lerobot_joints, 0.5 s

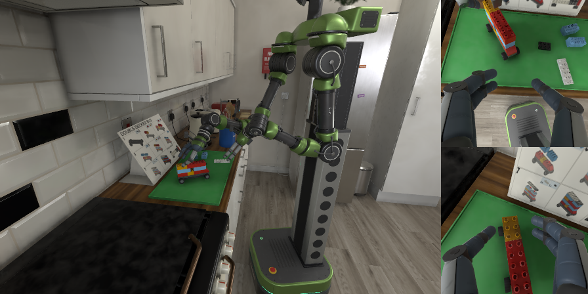R joints -32 23 85 19 -65 93, 658 121 1032, 67 -3 -74, 16 -97 18, 60, tips 0 -40 145, 12 36 147, -12 37 146. L joints 0 -18 135 49 -92 73, 434 112 1050, 59 -18 -79, -29 -96 0, 57, tips 0 37 145, 12 -37 146, -12 -36 147. Torso joints 729. Base. Camera 557 1092 1460, -8 -93 -35, -100 8 0
{"right_j1.pos": -32.4, "right_j2.pos": 22.9, "right_j3.pos": 85.2, "right_j4.pos": 18.6, "right_j5.pos": -64.6, "right_j6.pos": 93.2, "right_grip.pos": 47, "right_thumb_x.pos": 0.0, "right_thumb_y.pos": -40.4, "right_thumb_z.pos": 144.8, "right_index_x.pos": 11.5, "right_index_y.pos": 35.9, "right_index_z.pos": 146.6, "right_middle_x.pos": -11.5, "right_middle_y.pos": 37.3, "right_middle_z.pos": 146.5, "left_j1.pos": -0.5, "left_j2.pos": -18.1, "left_j3.pos": 135.5, "left_j4.pos": 48.7, "left_j5.pos": -92.0, "left_j6.pos": 72.6, "left_grip.pos": 45, "left_thumb_x.pos": 0.0, "left_thumb_y.pos": 37.5, "left_thumb_z.pos": 145.4, "left_index_x.pos": 11.5, "left_index_y.pos": -37.0, "left_index_z.pos": 146.4, "left_middle_x.pos": -11.5, "left_middle_y.pos": -36.4, "left_middle_z.pos": 147.1, "t1.pos": 728.8, "forward.pos": 0.0, "left.pos": 0.0, "turn_left.pos": 0.0}

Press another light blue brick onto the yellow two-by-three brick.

{"right_j1.pos": -28.2, "right_j2.pos": 7.6, "right_j3.pos": 109.4, "right_j4.pos": 20.4, "right_j5.pos": -74.3, "right_j6.pos": 92.5, "right_grip.pos": 47, "right_thumb_x.pos": 0.0, "right_thumb_y.pos": -38.9, "right_thumb_z.pos": 145.6, "right_index_x.pos": 11.5, "right_index_y.pos": 37.1, "right_index_z.pos": 146.6, "right_middle_x.pos": -11.5, "right_middle_y.pos": 38.4, "right_middle_z.pos": 146.5, "left_j1.pos": -0.4, "left_j2.pos": -18.1, "left_j3.pos": 135.4, "left_j4.pos": 48.8, "left_j5.pos": -92.0, "left_j6.pos": 72.6, "left_grip.pos": 46, "left_thumb_x.pos": 0.0, "left_thumb_y.pos": 37.4, "left_thumb_z.pos": 145.4, "left_index_x.pos": 11.5, "left_index_y.pos": -37.1, "left_index_z.pos": 146.4, "left_middle_x.pos": -11.5, "left_middle_y.pos": -36.8, "left_middle_z.pos": 147.1, "t1.pos": 728.8, "forward.pos": 0.0, "left.pos": -0.1, "turn_left.pos": 0.0}
